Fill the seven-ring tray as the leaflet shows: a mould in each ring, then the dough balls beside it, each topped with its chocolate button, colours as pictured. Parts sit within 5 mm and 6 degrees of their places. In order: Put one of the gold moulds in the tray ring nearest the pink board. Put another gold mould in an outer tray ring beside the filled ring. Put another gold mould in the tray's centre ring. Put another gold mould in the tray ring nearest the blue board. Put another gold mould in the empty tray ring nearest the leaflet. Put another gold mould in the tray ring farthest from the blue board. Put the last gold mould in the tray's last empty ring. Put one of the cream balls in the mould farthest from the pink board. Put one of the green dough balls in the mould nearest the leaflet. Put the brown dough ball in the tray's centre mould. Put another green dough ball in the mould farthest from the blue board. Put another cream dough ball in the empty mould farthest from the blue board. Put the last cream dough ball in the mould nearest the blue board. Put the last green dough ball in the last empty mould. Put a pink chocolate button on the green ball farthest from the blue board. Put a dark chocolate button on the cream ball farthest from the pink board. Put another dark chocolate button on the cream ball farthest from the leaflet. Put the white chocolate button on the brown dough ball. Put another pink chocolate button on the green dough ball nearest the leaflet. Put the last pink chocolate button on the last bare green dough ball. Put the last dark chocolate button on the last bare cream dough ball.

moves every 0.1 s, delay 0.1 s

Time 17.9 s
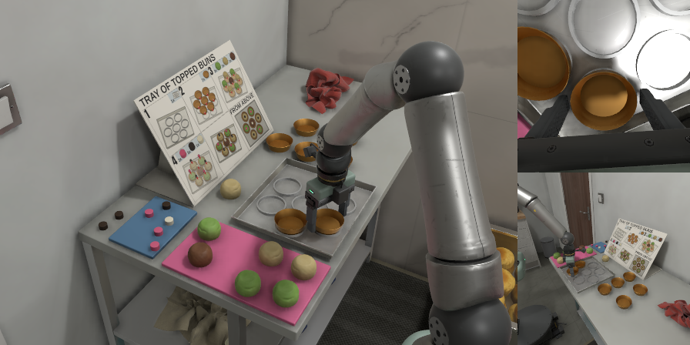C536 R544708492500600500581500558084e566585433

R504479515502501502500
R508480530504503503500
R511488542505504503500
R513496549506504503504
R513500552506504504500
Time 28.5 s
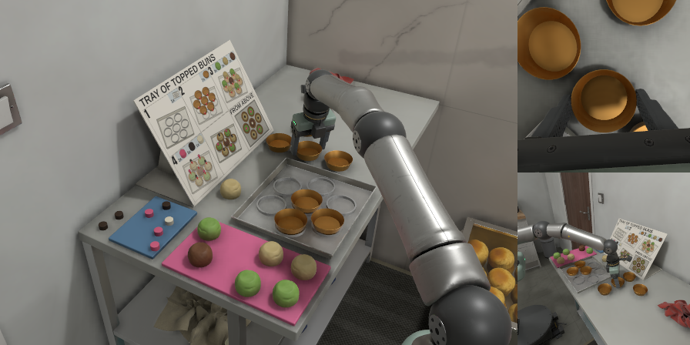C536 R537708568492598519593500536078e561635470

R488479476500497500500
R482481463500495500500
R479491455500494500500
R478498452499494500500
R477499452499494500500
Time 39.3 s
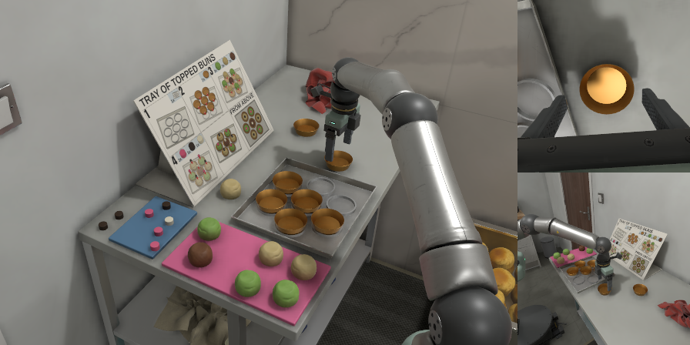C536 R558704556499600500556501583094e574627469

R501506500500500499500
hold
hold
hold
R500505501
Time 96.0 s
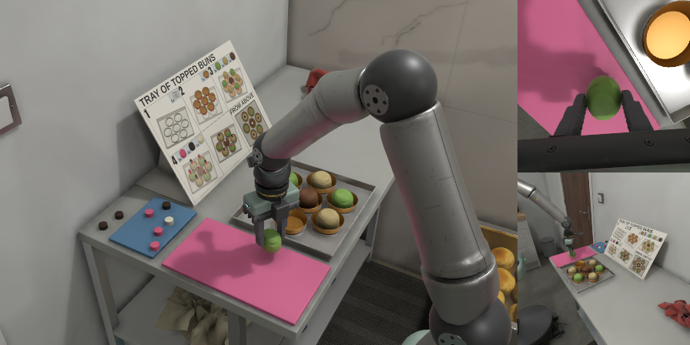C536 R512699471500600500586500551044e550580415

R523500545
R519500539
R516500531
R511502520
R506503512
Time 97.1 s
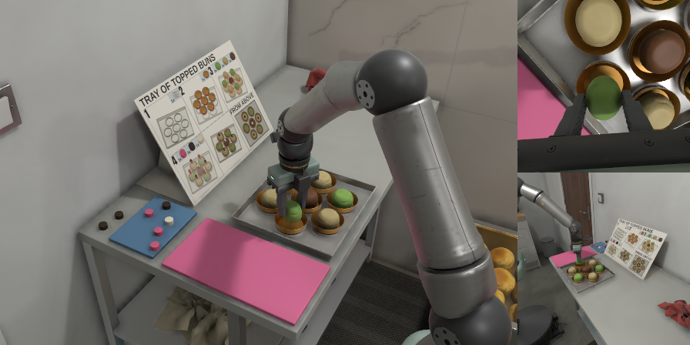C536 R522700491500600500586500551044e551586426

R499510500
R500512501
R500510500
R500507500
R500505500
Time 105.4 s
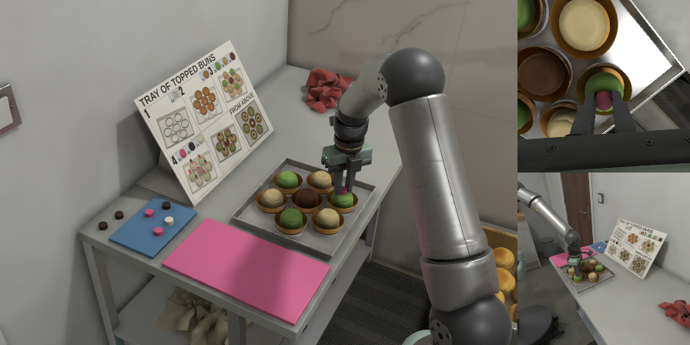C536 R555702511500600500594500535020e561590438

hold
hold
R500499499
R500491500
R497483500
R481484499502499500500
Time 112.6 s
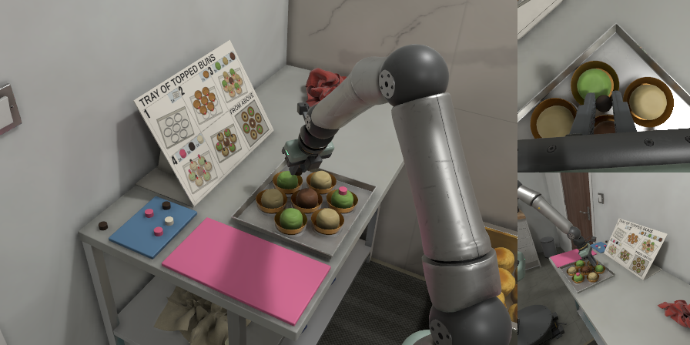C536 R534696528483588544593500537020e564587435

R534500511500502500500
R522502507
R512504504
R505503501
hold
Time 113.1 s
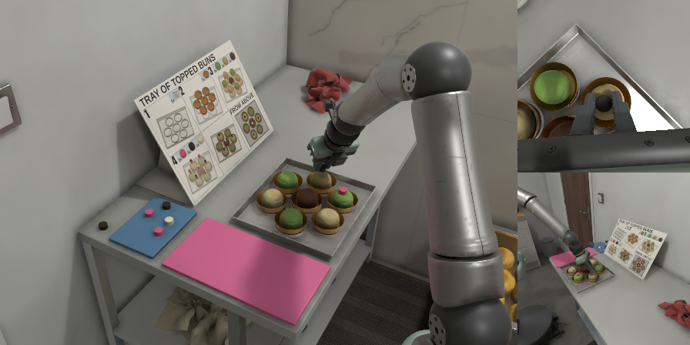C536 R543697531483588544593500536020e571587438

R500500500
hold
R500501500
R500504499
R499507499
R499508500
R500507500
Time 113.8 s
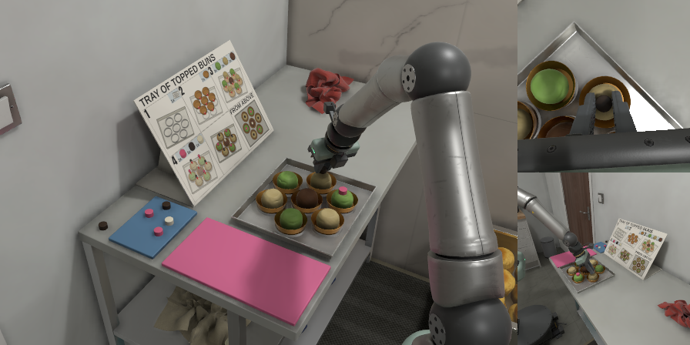C536 R543699530483588544593500536020e571588439

R500504500
R500501500500500500510
hold
R500500500
hold
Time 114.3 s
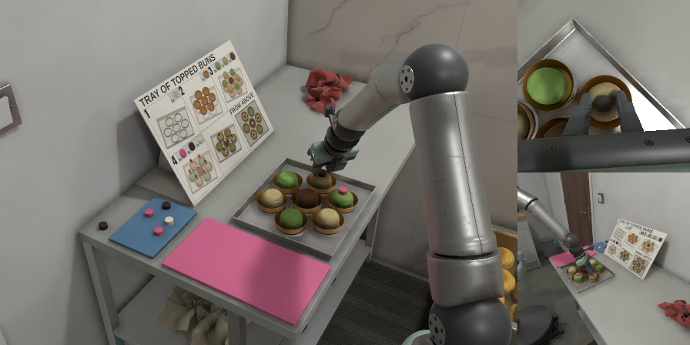C536 R543701530483588544593500536030e571589439

R500499500
R499492499
R496482498
R485473493498501499500
R474469488497502499500
R461475483496502499500
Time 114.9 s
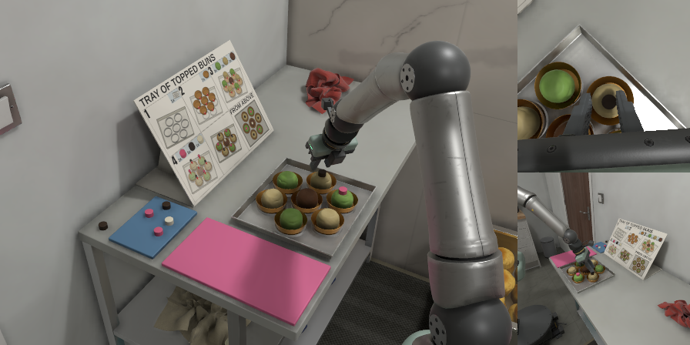C536 R538692528484589542594500535030e566584432

R455486479495502498505
R451495477495503498500
R451498477495503498500
R451501477495503498500
R450501478495502498500
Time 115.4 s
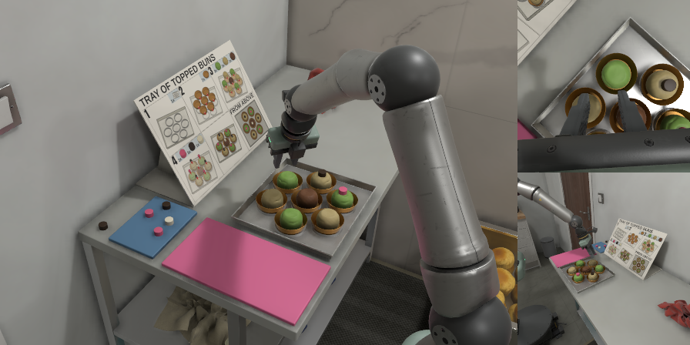C536 R513686516489593535595500530035e550585425

R451500478495502499500
R451500479495503499500
R449500482495503499500
R448500485495502499500
R447500490495502499500
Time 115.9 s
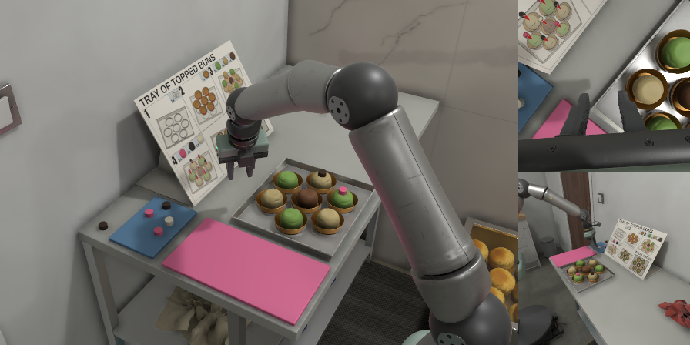C536 R486686505493596526597500525035e536592423

R447500494495502499500
R446502501495503499500
R447504508495503499500
R450514510495502499500
R458524510496502500500
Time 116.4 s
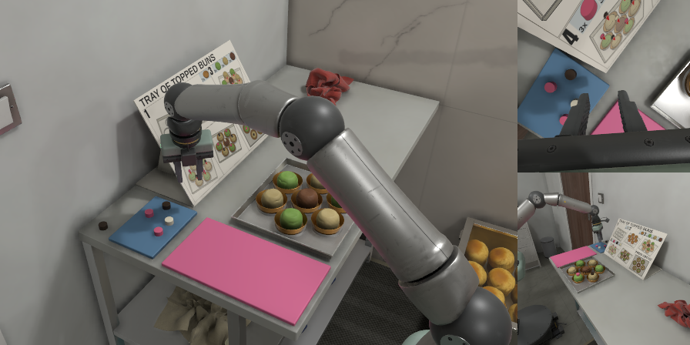C536 R456687504497598517598499520035e518615432

R471531507
R485532505499500501500
R494525503
R498516502500500500500
R499507500
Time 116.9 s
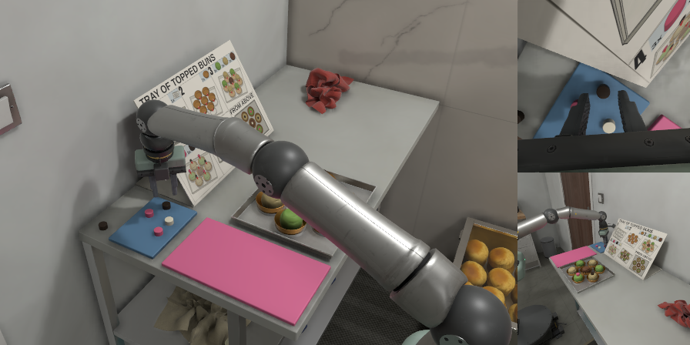C536 R445702507497599513598500519035e512633438

hold
hold
hold
R500507500
R500514500
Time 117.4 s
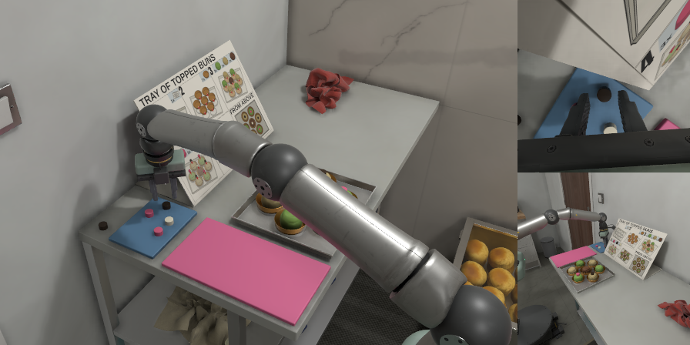C536 R445703507498599514598500519035e512634438

R500516500
R500513500
R500508500
R500504500
hold
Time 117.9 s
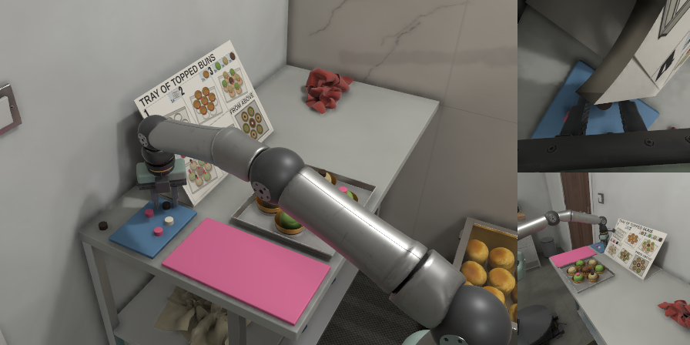C536 R445710507498599514598500519035e512636438

hold
R500500500500500500482
hold
hold
hold
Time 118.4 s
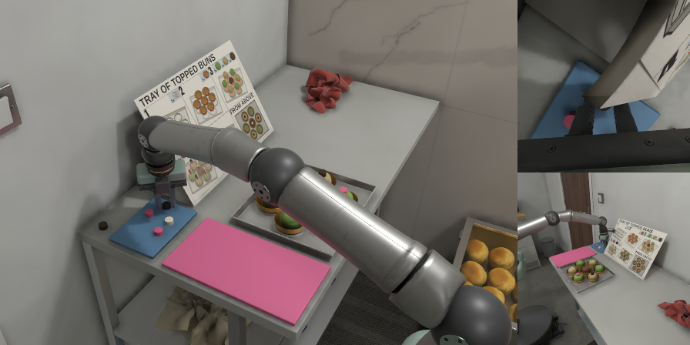C536 R445710507498599514598500519020e512636438

R500498500
R500492500500500500496
R502484498
R510475490
R519470480500499500500
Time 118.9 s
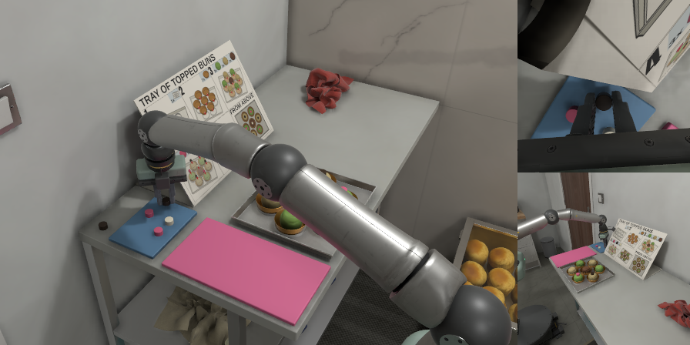C536 R447704505498599514598500519019e513629436

R528476471500498500500
R534488466500497500500
R538495466
R541499468499498499500
R545501476499497499500
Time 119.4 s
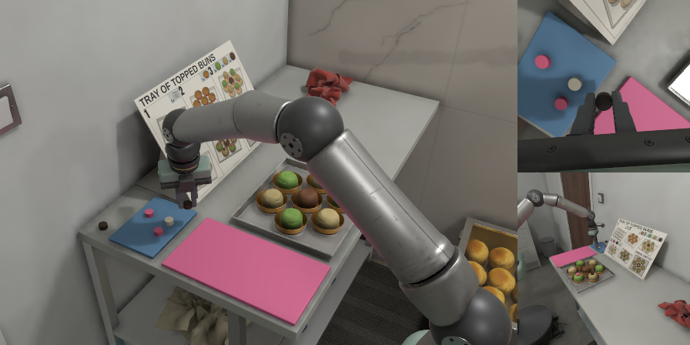C536 R466697488496599514597501523019e525599422

R549500483
R551500490499498499500
R552500496499497499500
R551500502
R551500505500498500500
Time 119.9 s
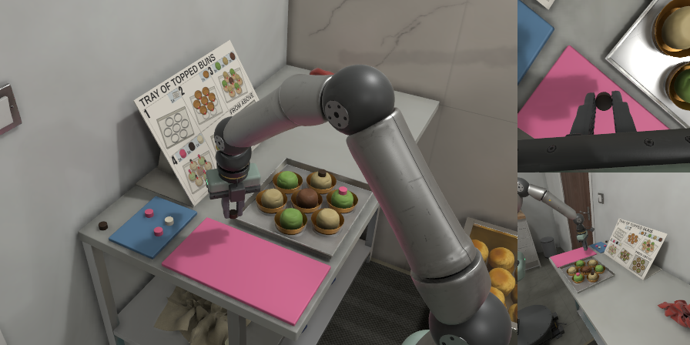C536 R494697484496599513596500527019e541586418

R551500507500497500500
R551500508
R551500508500498499500
R551500507500497499500
R550500507
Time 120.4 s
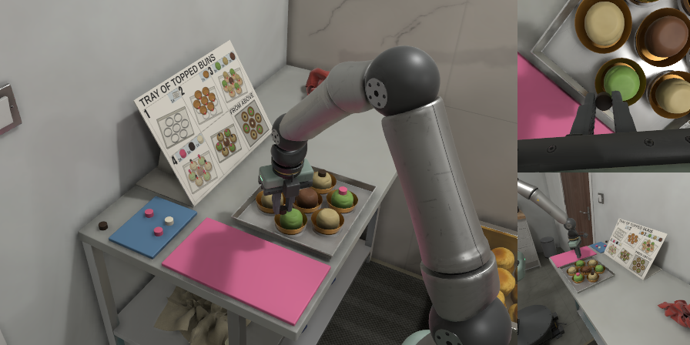C536 R522697488495599513595500532019e555580419

R549500507500498500500
R542500507500498500500
R535501505
R522502503500499499500
R512503502
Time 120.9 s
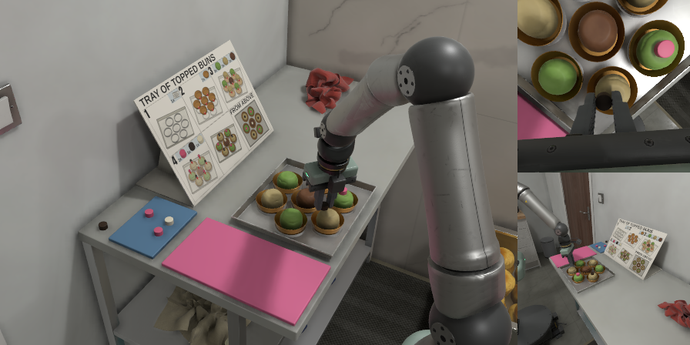C536 R543697491495599513594500535019e564578420

R505503501
hold
hold
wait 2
R500503501
R499506501
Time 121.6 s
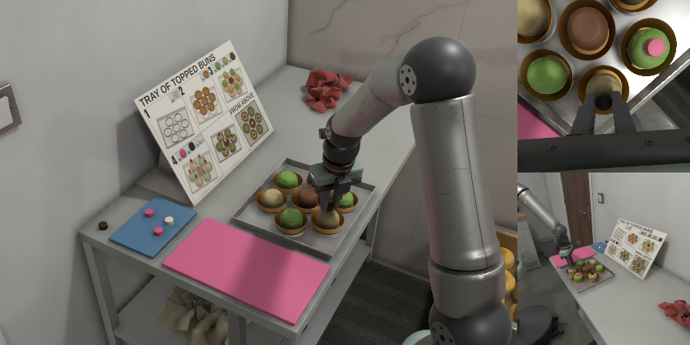C536 R544698492495599513594500535019e564578421

R499507501
R500506500
R501504500
R500502500500500501510
hold
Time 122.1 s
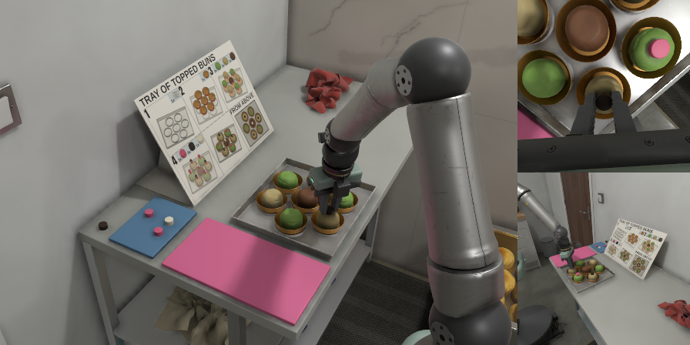C536 R544701492495599513594500535019e564579422

hold
hold
R500499500
R500492500
R496486500
R479485500499500499500
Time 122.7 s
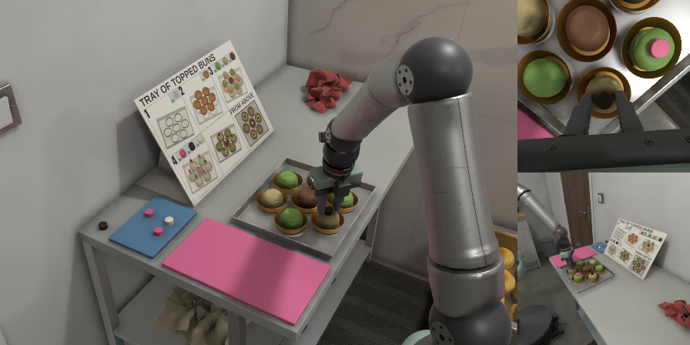C536 R544699492495599513594500535029e565578420

R462488501498500499500
R452494500498500499500
R449498500498500499505
R448500500498500499500
R449500501498500500500
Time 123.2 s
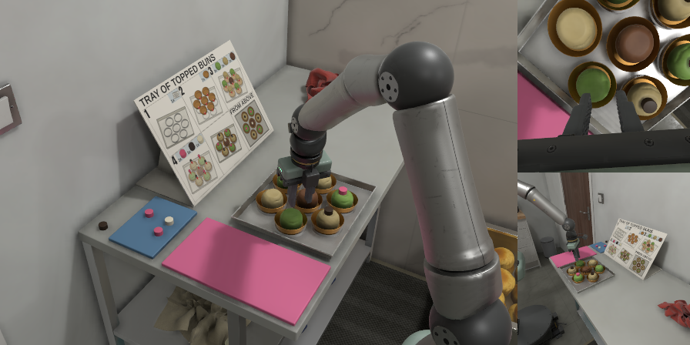C536 R521695492497599510594500535034e553582422

R449500501498500500500
R448501500498499499500
R448501500498499499500
R448500500498500500500
R448500500498500500500
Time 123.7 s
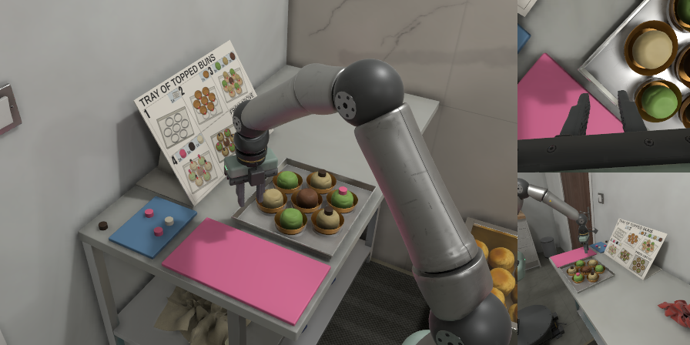C536 R492695492498600506593500536034e539592426

R448500500498500500500
R449500501498500500500
R449500501498500500500
R449502500498500499500
R452505500
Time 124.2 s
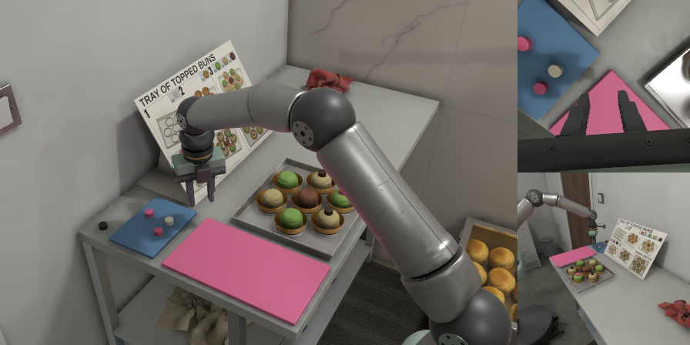C536 R464694492499600501594500535034e523609431

R463514501499500500500
R476521501
R488519500
R496512499
R500506500
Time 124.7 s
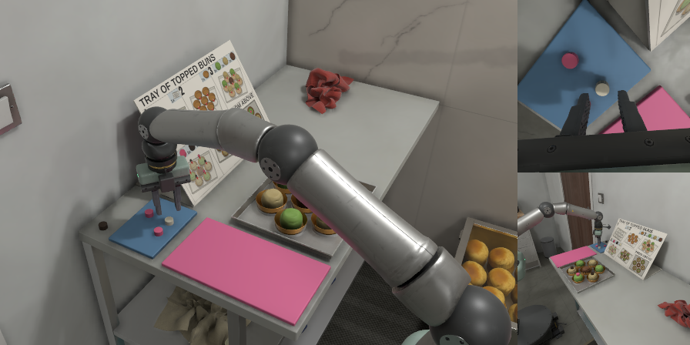C536 R449702491500600500594500535034e515622433

hold
hold
hold
R500508501
R499515501
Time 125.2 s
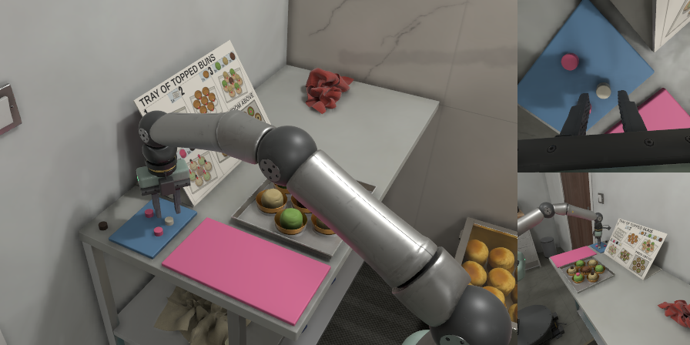C536 R449706492500600500594500535034e515623434

R499516501
R500512500
R501508500
R500504500
hold
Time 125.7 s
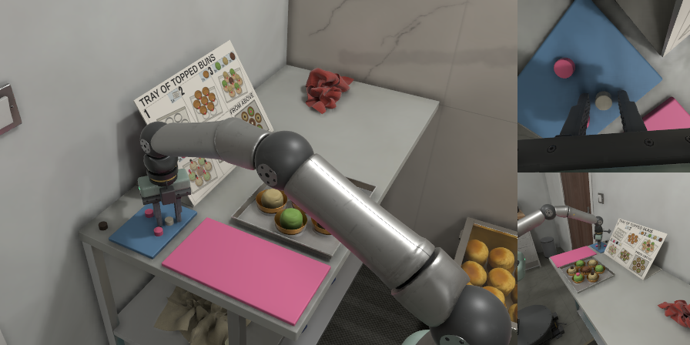C536 R449710492500600500594500535034e514625434

R500500500500500500482
hold
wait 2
R500499500500500500496
R501492500
R504484501
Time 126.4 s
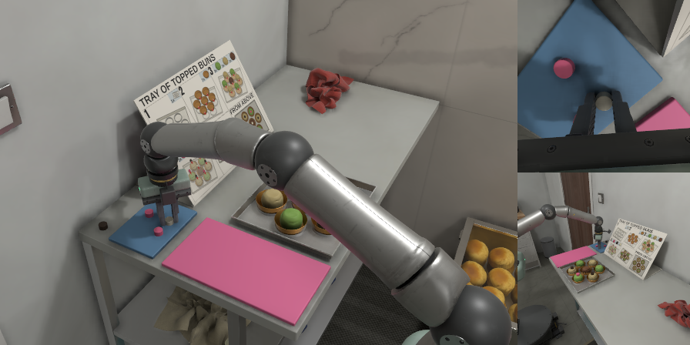C536 R449710492500600500594500535020e514624434

R515476503
R528472506
R541477509
R547487510
R550494510
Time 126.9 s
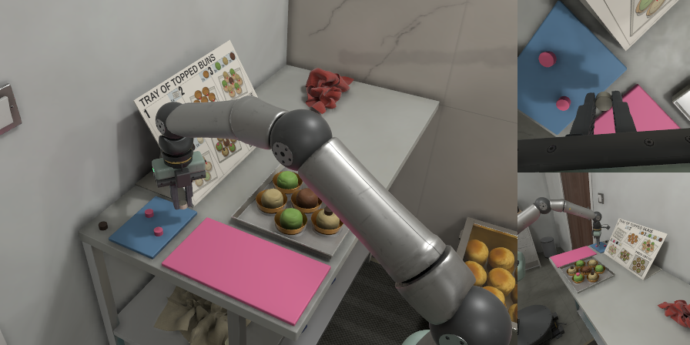C536 R466698496500600500594500535020e525609433

R551498510
R551500511
R551500511
R551499511
R551499511
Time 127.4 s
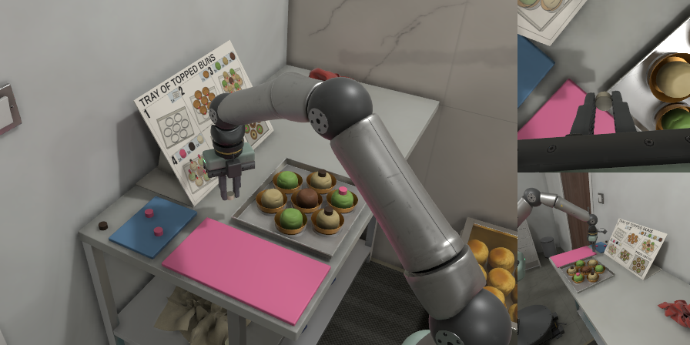C536 R494697502500600500594500535020e539598434

R551500511
R551500511
R550500511
R548500510
R543500509
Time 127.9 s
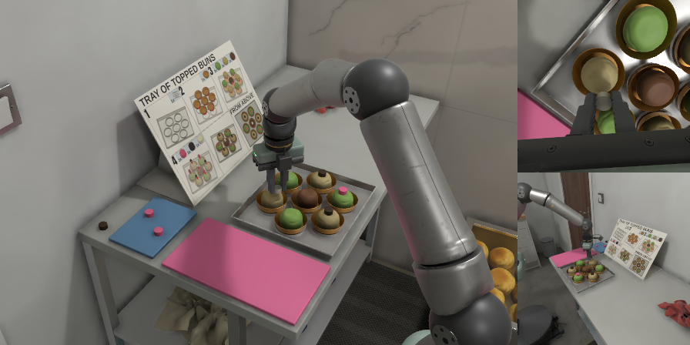C536 R519697507500600500594500535020e552592436

R535500507
R522502505
R512504503
R505503501
hold
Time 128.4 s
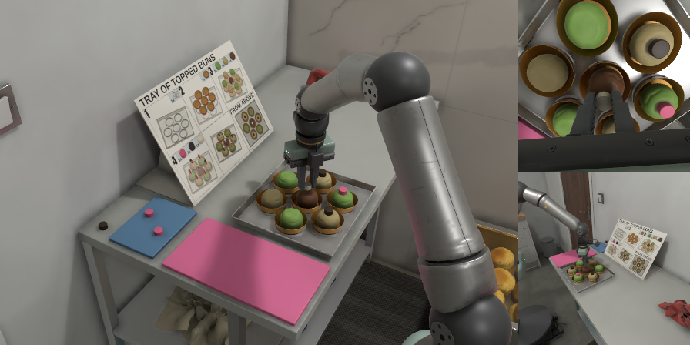C536 R533698510500600500594500535020e556591438

hold
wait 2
R499504500
R499507501
R499508501
R500506500
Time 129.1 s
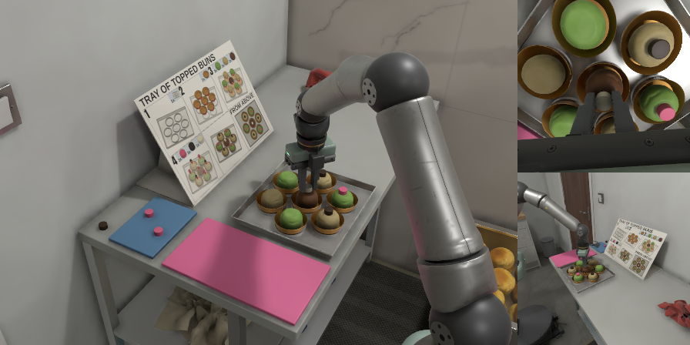C536 R533700511500600500594500535020e556592439

R500504500
R500502500500500500510
hold
hold
hold
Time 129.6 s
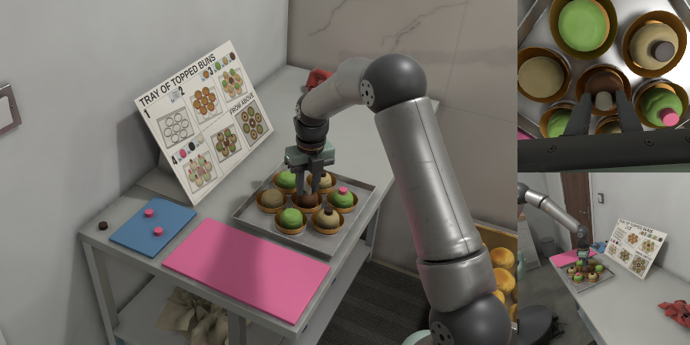C536 R533702511500600500594500535030e555593439

R500498500
R499492500
R495485499
R479485498501500500500
R461488496502500501500
